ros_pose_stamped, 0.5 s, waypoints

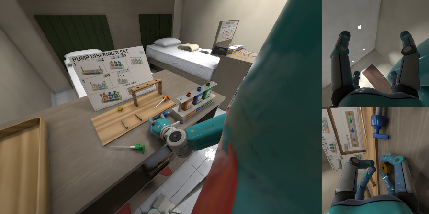R 374 -322 808, 85 -35 -40, 0 75 -66, 20, tips 0 -12 118, 23 0 122, 0 22 122, -8 0 117. L 228 105 1492, -71 -41 57, -59 79 -17, 126, tips 0 73 123, 73 0 123, 0 -73 123, -73 0 123. Base. Head -52 41. Camera 128 -66 1212, 47 -59 -66, -78 -62 0
right_pose: {position: {x: 0.3739, y: -0.3215, z: 0.8079}, orientation: {x: -0.170, y: 0.819, z: -0.308, w: 0.453}}
right_gripper: {position: 0.0201}
right_thumb: {thumb_x: 0.0000, thumb_y: -0.0118, thumb_z: 0.1182}
right_index: {index_x: 0.0233, index_y: 0.0000, index_z: 0.1224}
right_middle: {middle_x: 0.0000, middle_y: 0.0216, middle_z: 0.1216}
right_ring: {ring_x: -0.0076, ring_y: 0.0000, ring_z: 0.1168}
left_pose: {position: {x: 0.2282, y: 0.1049, z: 1.4917}, orientation: {x: 0.071, y: -0.459, z: 0.318, w: 0.827}}
left_gripper: {position: 0.1261}
left_thumb: {thumb_x: 0.0000, thumb_y: 0.0727, thumb_z: 0.1231}
left_index: {index_x: 0.0728, index_y: 0.0000, index_z: 0.1231}
left_middle: {middle_x: 0.0000, middle_y: -0.0728, middle_z: 0.1231}
left_ring: {ring_x: -0.0728, ring_y: 0.0000, ring_z: 0.1231}
base: {forward: 0.0000, left: 0.0000, turn_left: 0.000}
head: {pan: -0.902, tilt: 0.722}

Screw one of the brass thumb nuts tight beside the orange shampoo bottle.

right_pose: {position: {x: 0.3735, y: -0.3221, z: 0.8077}, orientation: {x: -0.170, y: 0.820, z: -0.308, w: 0.452}}
right_gripper: {position: 0.0050}
right_thumb: {thumb_x: 0.0000, thumb_y: -0.0113, thumb_z: 0.1179}
right_index: {index_x: 0.0078, index_y: 0.0000, index_z: 0.1158}
right_middle: {middle_x: 0.0000, middle_y: 0.0077, middle_z: 0.1155}
right_ring: {ring_x: -0.0074, ring_y: 0.0000, ring_z: 0.1161}
left_pose: {position: {x: 0.2283, y: 0.1048, z: 1.4916}, orientation: {x: 0.071, y: -0.459, z: 0.318, w: 0.827}}
base: {forward: 0.0000, left: -0.0001, turn_left: 0.000}
head: {pan: -0.900, tilt: 0.721}
